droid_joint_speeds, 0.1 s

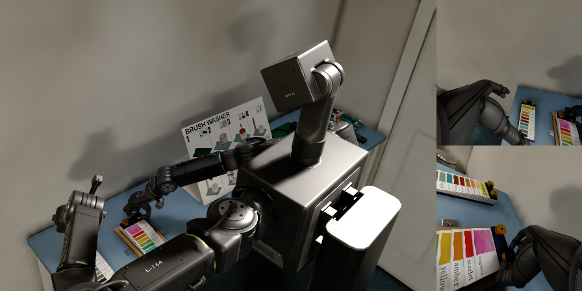R joints 54 7 -86 48 51 -30 18, 600 15 41, 0 0 -100, 82 58 0, 15, tips 16 20 91, 15 58 92, 5 38 58, -8 33 54, -18 33 48. L joints 91 90 -99 129 -118 48 -85, 461 303 331, 17 -56 -81, -84 -51 18, 81, tips 12 11 103, 20 -89 104, 5 -90 106, -8 -34 55, -18 -33 50. Torso joints 864. Base. Camera -281 721 1157, 51 -64 -58, -74 -66 8

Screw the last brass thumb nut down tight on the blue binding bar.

[0.00, 0.01, 0.00, 0.01, 0.00, 0.00, 0.00, 0.83, -0.038, 0.012, 0.002, 0.043, -0.018, 0.000, 0.000, 0.000, 0.000, 0.000, 0.000, 0.000, 0.000, 0.000, 0.000, 0.00, 0.00, 0.00, 0.01, -0.01, 0.01, 0.01, 0.00, 0.000, 0.000, 0.000, 0.000, 0.000, 0.000, 0.000, 0.000, 0.000, 0.000, 0.000, 0.000, 0.000, 0.000, 0.000, 0.000, 0.000, 0.000, 0.00]
